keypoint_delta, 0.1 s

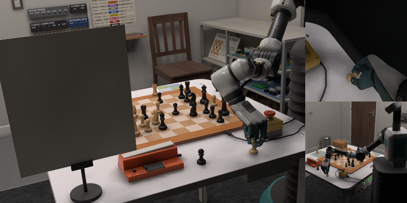R 288 548 1104, 0 100 0, 67 0 -75, 11, tips 15 32 125, 24 58 126, 6 58 125, -10 40 66, -22 39 59. Base. Camera 591, -2 33 94, 100 7 0

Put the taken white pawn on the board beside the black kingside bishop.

R499491501508499491493499507t501512496i499494497m500495497r500500498l501500498 B500500500
